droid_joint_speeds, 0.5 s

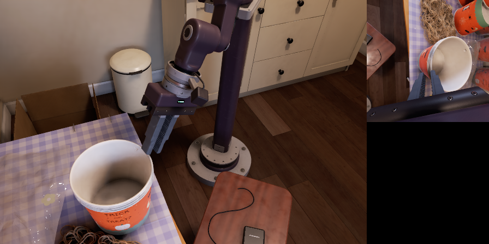R joints -15 60 -6 84 -40 20 -11, 704 10 162, 41 -22 -89, 76 -45 46, 16. Camera 1074 242 666, -65 -28 -70, -40 92 1

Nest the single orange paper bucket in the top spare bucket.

[0.01, -0.14, 0.06, 0.06, 0.02, 0.10, -0.05, 0.49]
